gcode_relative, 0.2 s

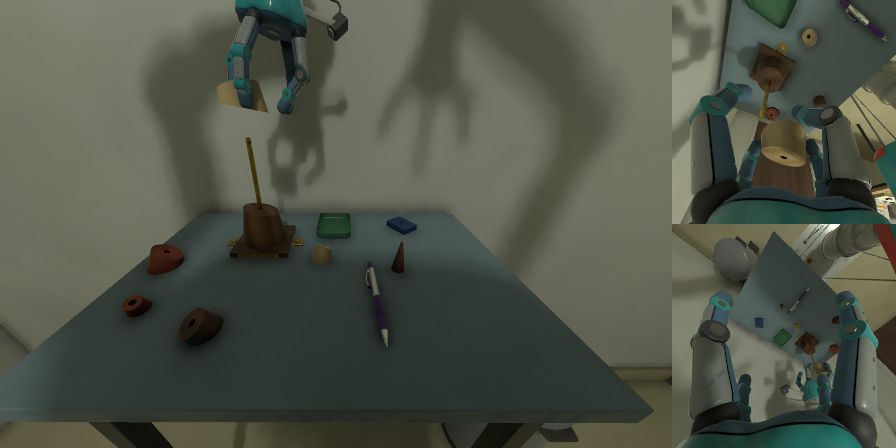R 408 -97 431, 0 0 -100, 0 100 0, 126, tips 0 -73 123, 72 0 123, 0 72 123, -72 0 123. L 500 147 242, -10 16 -98, -19 -97 -14, 55, tips 0 20 124, 51 0 123, 0 -48 125, -46 0 125. Base. Camera 168 12 241, 87 11 -48, 13 -99 0

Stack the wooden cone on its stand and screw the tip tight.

T2 G91 G1 X17.6 Y14.0 Z12.9 A0.8 B1.6 C-4.1 S39.7
